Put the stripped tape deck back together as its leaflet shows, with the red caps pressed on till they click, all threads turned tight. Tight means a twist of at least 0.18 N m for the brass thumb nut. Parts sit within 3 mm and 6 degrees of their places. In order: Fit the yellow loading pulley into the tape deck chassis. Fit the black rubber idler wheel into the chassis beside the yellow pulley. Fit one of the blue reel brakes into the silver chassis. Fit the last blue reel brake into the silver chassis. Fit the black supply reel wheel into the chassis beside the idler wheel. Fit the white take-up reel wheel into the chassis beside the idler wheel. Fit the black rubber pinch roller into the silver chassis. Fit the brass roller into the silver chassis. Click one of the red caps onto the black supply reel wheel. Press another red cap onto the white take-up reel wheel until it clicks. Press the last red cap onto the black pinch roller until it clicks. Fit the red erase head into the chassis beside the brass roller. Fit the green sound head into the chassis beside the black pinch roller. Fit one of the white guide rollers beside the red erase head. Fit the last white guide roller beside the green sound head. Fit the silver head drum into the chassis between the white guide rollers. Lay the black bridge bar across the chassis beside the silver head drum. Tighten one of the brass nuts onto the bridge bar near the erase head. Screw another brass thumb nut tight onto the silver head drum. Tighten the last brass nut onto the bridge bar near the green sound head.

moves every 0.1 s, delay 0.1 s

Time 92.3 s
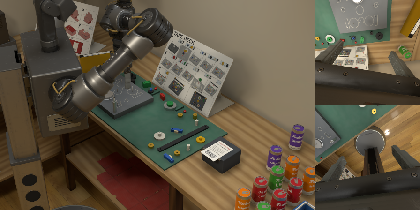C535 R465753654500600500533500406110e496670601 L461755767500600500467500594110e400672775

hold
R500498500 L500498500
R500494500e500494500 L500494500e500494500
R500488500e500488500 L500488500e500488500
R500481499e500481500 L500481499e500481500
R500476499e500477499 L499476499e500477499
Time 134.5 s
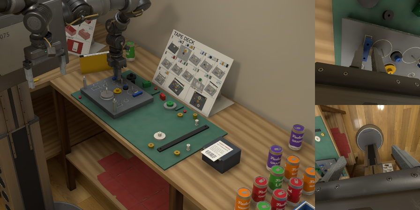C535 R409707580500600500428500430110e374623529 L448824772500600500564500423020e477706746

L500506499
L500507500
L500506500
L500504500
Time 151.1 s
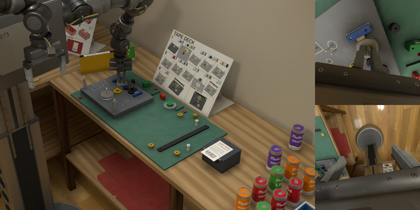C535 R409707580500600500428500430110e374623529 L454825765500600500600500498015e479702745

L499500500500500500517
hold
hold
hold
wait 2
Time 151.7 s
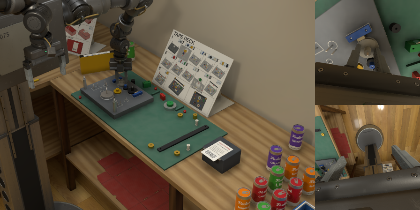C535 R409707580500600500428500430110e374623529 L454825765500600500600500498032e479702745

L500496500
L500484500
L504473503500502500500
L514475515500510500500
L525488526500519500500
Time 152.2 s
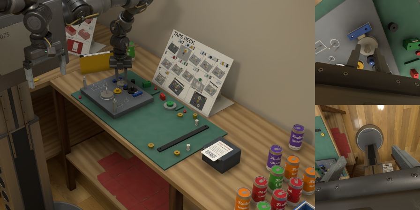C535 R409707580500600500428500430110e374623529 L454820765500600500600500498032e480698745

L532508533500524500500
L530523531500522500500
L522528523500516500500
L511523513500508500500e493524499
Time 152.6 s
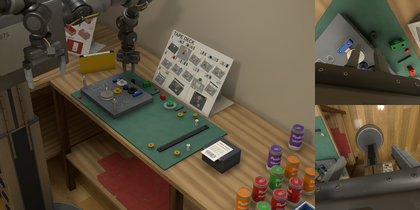C535 R409707579500600500428500430110e374623529 L464820775500600500596500472032e480699745

L504513504500503500500
hold
hold
hold
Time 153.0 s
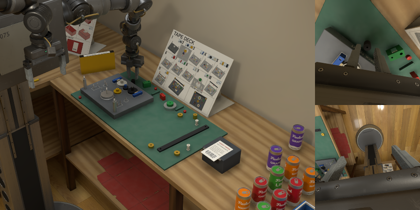C535 R409707580500600500428500430110e374623529 L467827779500600499593500464032e478706745

L500501501
L500508501
L499514500
L499517499
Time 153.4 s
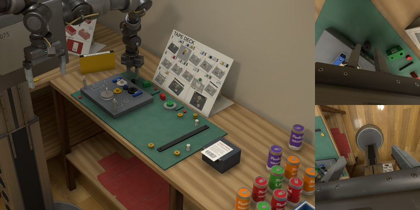C535 R409707580500600500428500430110e374623529 L467827779500600500593500464032e478706745

L499514499
L500508499
hold
L501500500
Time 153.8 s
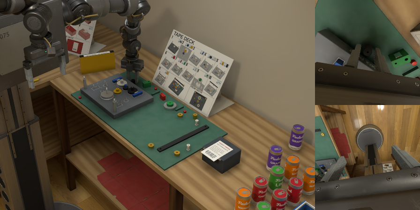C535 R409707580500600500428500430110e374623529 L467833779500600500593500465032e476711745

hold
hold
L499500500500500500468
hold
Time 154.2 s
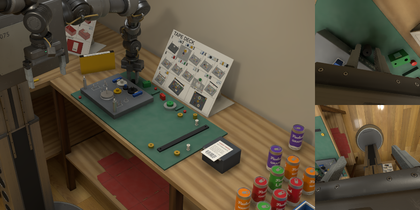C535 R409707580500600500428500430110e374623529 L467833779500600500593500465032e476711745

hold
hold
hold
hold
L500492500
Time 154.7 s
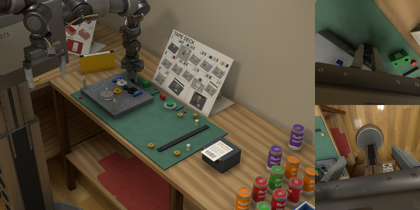C535 R409707580500600500428500430110e374623529 L467833779500600500593500465019e476711745

L499479499
L489466495500492500500
L471460485500479500500
L452461476500465500500
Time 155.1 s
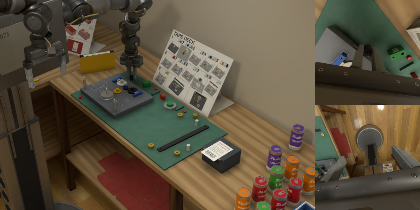C535 R410707580500600500428500430110e374623529 L465825778500600500595500470019e478705745

L439467469500456500500
L436478468499454500500
L440490470499457500500
L453501478500466500500
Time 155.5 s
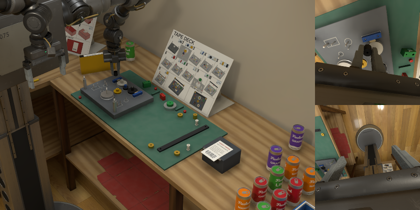C535 R409707579500600500428500430110e374623529 L443813767500600500597500524019e479697746

L470511486500479500500
L486513493500490500500
hold
hold
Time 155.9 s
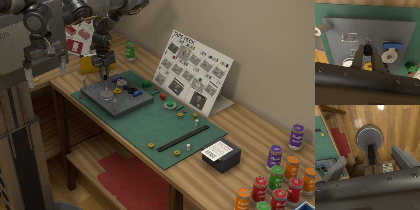C535 R409707580500600500428500430110e374623529 L432817762500600500587500549019e475704748

hold
hold
hold
L500501500
L500502500
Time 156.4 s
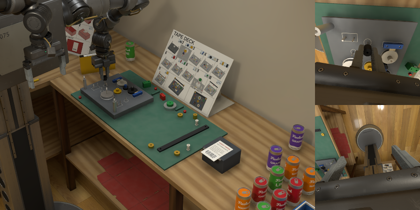C535 R409707580500600500428500430110e374623529 L432817762500600500587500549019e475704748

L499504500
L499505500
L500506500
L500506500
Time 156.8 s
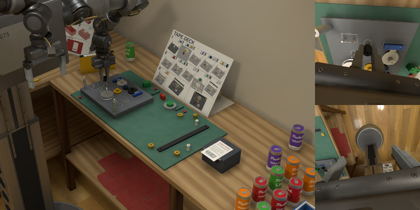C535 R409707580500600500428500430110e374623529 L432818762500600500587500549019e474705748

L500507500
L500507500
L500507500
L500507500
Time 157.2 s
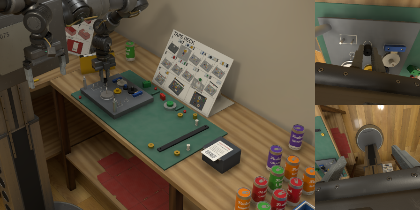C535 R409707580500600500428500430110e374623529 L432820762500600500587500549019e474707748

L500506500
L499506500
L499506500
L500506500
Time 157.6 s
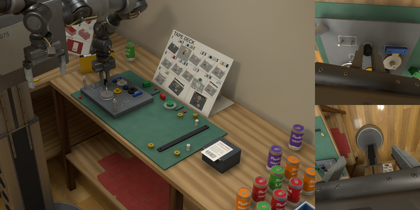C535 R409707580500600500428500430110e374623529 L432823762500600500587500549019e473709748

L500506500
L500505500
hold
hold
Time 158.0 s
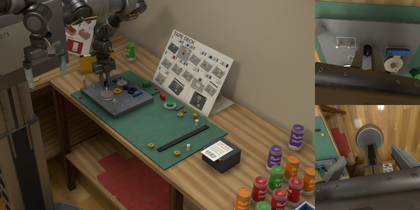C535 R409707580500600500428500430110e374623529 L432826762500600500587500549019e472710748

L500500500500500500513
hold
hold
hold
hold
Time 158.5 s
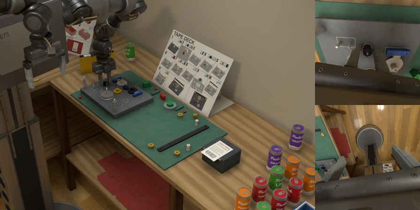C535 R409707580500600500428500430110e374623529 L433826762500600500587500549032e472710748

L499491499
L500480499
L514474493
L533477483
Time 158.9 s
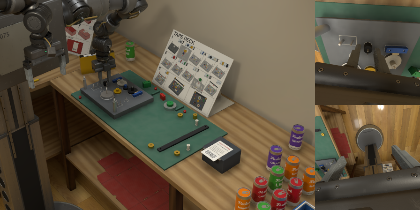C535 R409707580500600500428500430110e374623529 L432823762500600500587500549032e473708748

L552485472
L562490466
L568494463
L569497462
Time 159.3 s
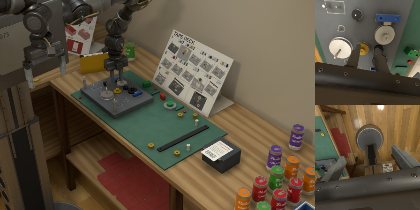C535 R409707580500600500428500430110e374623529 L449816753500600500587499549032e482694744

L569499463
L568500463
L570501463
L569502463
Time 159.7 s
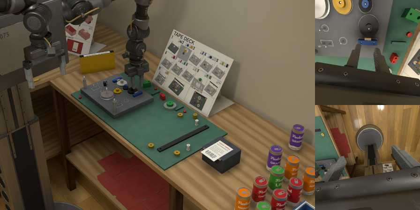C535 R409707580500600500428500430110e374623529 L478815737500600500587500549032e487684740

L570504463
L568505463
L568506463
L569506462
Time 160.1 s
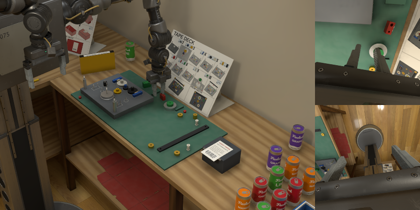C535 R409707580500600500428500430110e374623529 L501816725500600500587500549032e488687739

L568508463
L568510464e514550469
L562513466
L555515469
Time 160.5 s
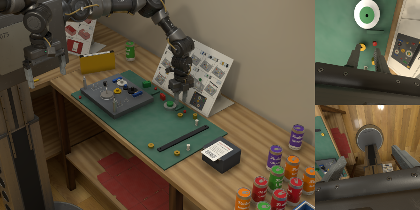C535 R409707580500600500428500430110e374623529 L530820709500600500587500549032e491703732

L538516478
L522516488
L510512496
L503507500
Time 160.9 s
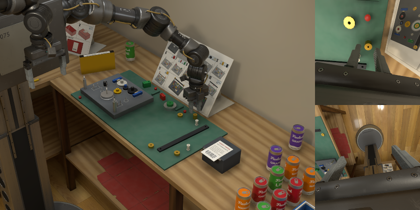C535 R410707579500600500428500430110e374623529 L543826701499600500587501549032e497717716

hold
hold
hold
L500507500
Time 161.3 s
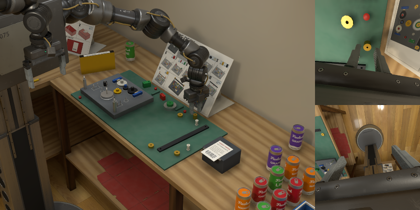C535 R409707580500600500428500430110e374623529 L544827701500600500587500549032e497719714

L500514500
L499518499
L500514500
L500508500
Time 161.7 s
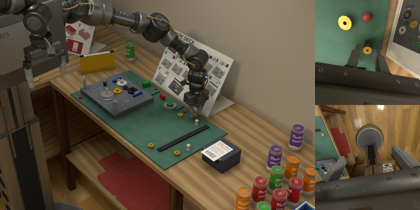C535 R409707580500600500428500430110e374623529 L544831701500600500587500549032e497722711

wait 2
L499500500
hold
L500500500500500500468
hold
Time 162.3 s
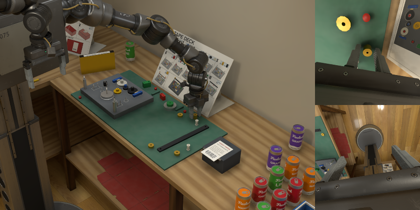C535 R409707580500600500428500430110e374623529 L544833701500600500587500549032e497724710

hold
hold
hold
hold
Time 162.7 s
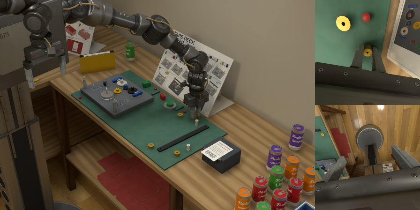C535 R409707580500600500428500430110e374623529 L544833701500600500587500549019e497724710

L496494501
L491484503
L476475508
L457472514
L440474519
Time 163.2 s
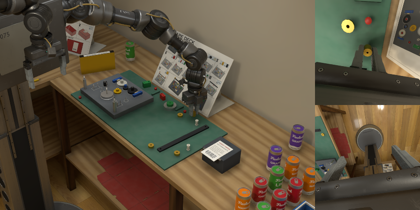C535 R410707579500600500428500430110e374623529 L541828702501600501587499549019e496719717

L431477522
L427481522
L424485522
L425487521
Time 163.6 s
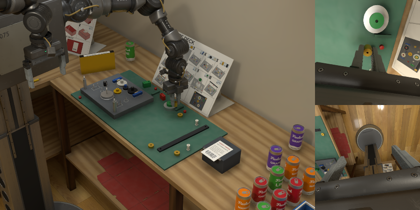C535 R409707580500600500428500430110e374623529 L517819710501600501587499549019e490700735

L425489523
L425491523
L425494523
L429497522
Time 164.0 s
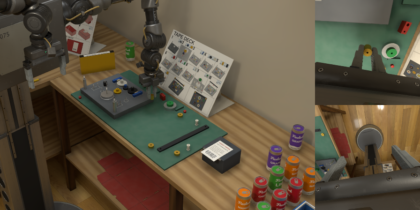C535 R409707580500600500428500430110e374623529 L489815718500600500587499549019e488686739

L437502520
L451507516
L469512510
L484512505
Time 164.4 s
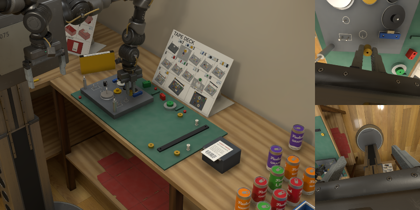C535 R409707580500600500428500430110e374623529 L465816726500600500587500549019e487688740

L494508501
L499503500
hold
hold
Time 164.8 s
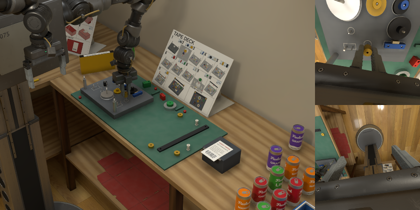C535 R409707580500600500428500430110e374623529 L461819727500600500587500549019e485692741

hold
L500500500
L500501500
L499504500
L499505500
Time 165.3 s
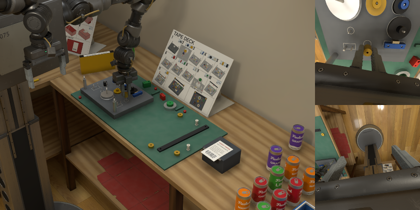C535 R409707580500600500428500430110e374623529 L461819727500600500587500549019e485692741

L499506500
L500506500
L500507500
L500506500
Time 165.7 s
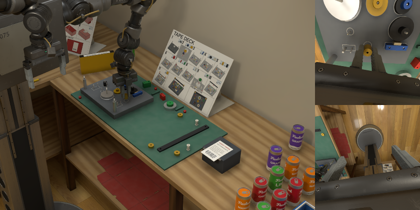C535 R409707580500600500428500430110e374623529 L461821727500600500587500549019e485694741

L500506500
L500506500
L500506500
L500505499
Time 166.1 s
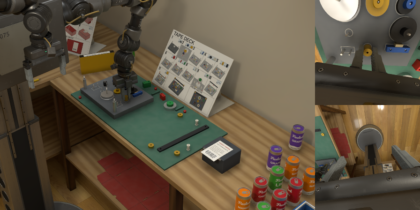C535 R409707580500600500428500430110e374623529 L461824727500600500587500549019e484697741

hold
hold
hold
L499500500500500500513
hold
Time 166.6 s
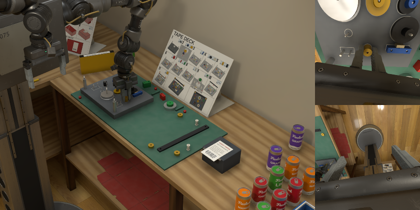C535 R409707580500600500428500430110e374623529 L461825727500600500587500549019e484698741

hold
hold
L500494500
L501484500
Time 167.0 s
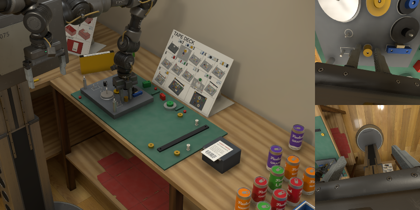C535 R409707580500600500428500430110e374623529 L461825727500600500587500549032e484698741

L512478498
L530478494
L549484490
L562491488
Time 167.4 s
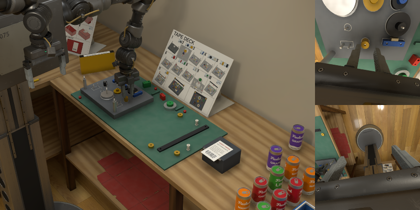C535 R409707580500600500428500430110e374623529 L463820726500600500587500549032e486691740

L568498487
L571502486
L571506486
L571508487
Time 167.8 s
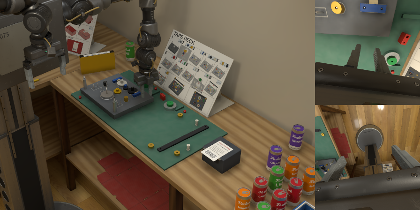C535 R409707580500600500428500430110e374623529 L489817721500600500587500549032e488687739

L569511487
L568513487
L562517487
L553519489
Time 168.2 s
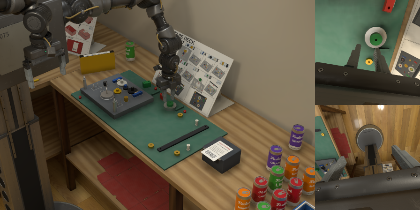C535 R409707580500600500428500430110e374623529 L516821716500600500587500549032e489698736

L537520492
L522519495
L509514498
L502507500
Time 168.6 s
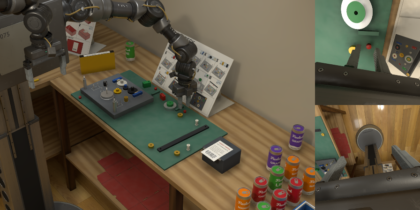C535 R410707580500600500428500430110e374623529 L531827713499600500587501549032e491713728

hold
hold
hold
L500506500500500500494
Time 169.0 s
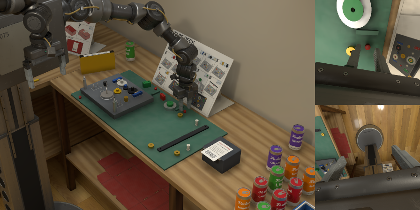C535 R409707580500600500428500430110e374623529 L532830713500600500587500549032e491715726

L501511500
L500513500
L500510500
L500506500
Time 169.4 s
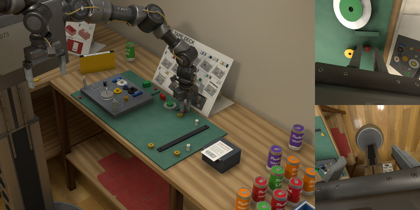C535 R409707580500600500428500430110e374623529 L532833713500600500587500549026e491718724

hold
hold
hold
L500500501500500500474
hold
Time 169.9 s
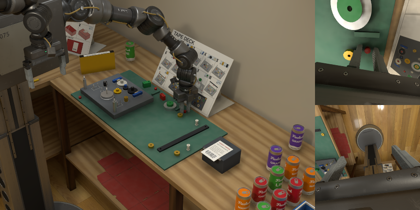C535 R409707580500600500428500430110e374623529 L532835713500600500587500549026e491720724

L499500500
hold
hold
hold
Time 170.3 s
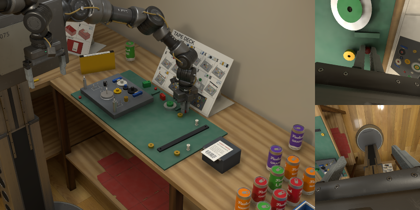C535 R409707580500600500428500430110e374623529 L532835713500600500587500549013e491720724

L497493502
L492482504
L478472513
L459468522
L442470531
